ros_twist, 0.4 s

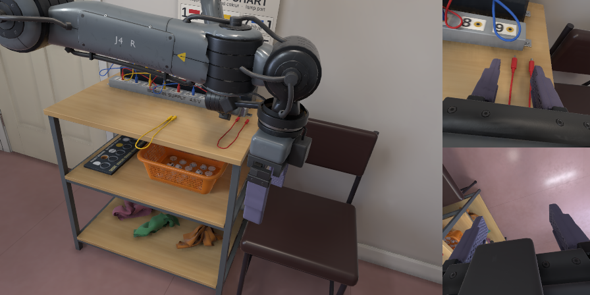R 524 -105 233, 0 0 -100, 0 -100 0, 94. L 214 486 68, -8 86 -51, 100 9 0, 46. Base. Camera 617 -514 564, -34 78 -52, 89 45 9

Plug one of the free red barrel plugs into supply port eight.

right_twist: {linear: {x: 0.000, y: 0.000, z: 0.000}, angular: {x: 0.00, y: 0.00, z: 0.00}}
right_gripper: {position: 0.094}
left_twist: {linear: {x: -0.006, y: 0.052, z: -0.028}, angular: {x: -0.09, y: -0.01, z: 0.00}}
left_gripper: {position: 0.023}
cmd_vel: {linear: {x: 0.000, y: 0.000}, angular: {z: 0.000}}
